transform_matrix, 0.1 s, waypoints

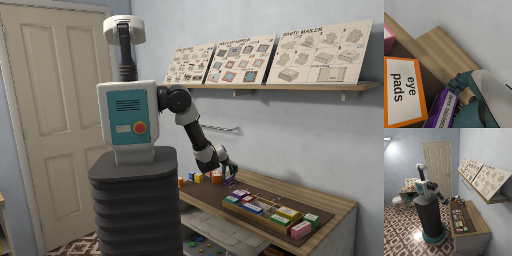R 469 -472 46, 0 -1 -100, 71 -71 0, 76, tips 15 1 124, 24 92 126, 6 92 126, -10 40 66, -21 40 59. Base. Camera -1066 -153 699, 98 -7 -21, -9 -99 -6
matrix: 0.708 0.707 -0.004 0.469 0.707 -0.708 -0.007 -0.472 -0.008 0.002 -1.000 0.046; gripper: 0.076; thumb: 0.015 0.001 0.124; index: 0.024 0.092 0.126; middle: 0.006 0.092 0.126; ring: -0.010 0.040 0.066; little: -0.021 0.040 0.059
base: 0.000 0.000 0.000

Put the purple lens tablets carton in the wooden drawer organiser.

matrix: 0.707 0.707 0.004 0.469 0.707 -0.707 0.001 -0.472 0.003 0.002 -1.000 0.046; gripper: 0.075; thumb: 0.015 0.004 0.124; index: 0.024 0.094 0.126; middle: 0.007 0.093 0.126
base: -0.001 -0.001 0.001
